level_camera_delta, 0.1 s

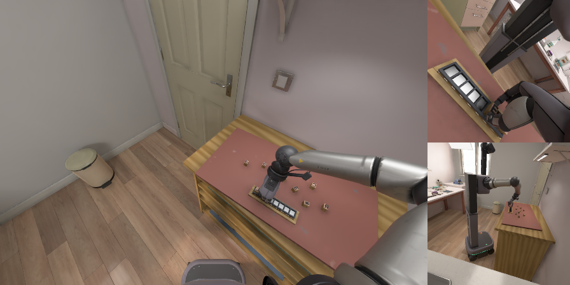R 209 580 239, 12 98 18, -59 21 -78, 8, tips 12 24 104, 13 52 105, 6 38 53, -9 36 47. Base. Head 0 48. Camera 1489, 0 74 67, 100 0 0

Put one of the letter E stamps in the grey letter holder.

R500504500499500500492t502519494i503483494m500500500r500500500 B500500500
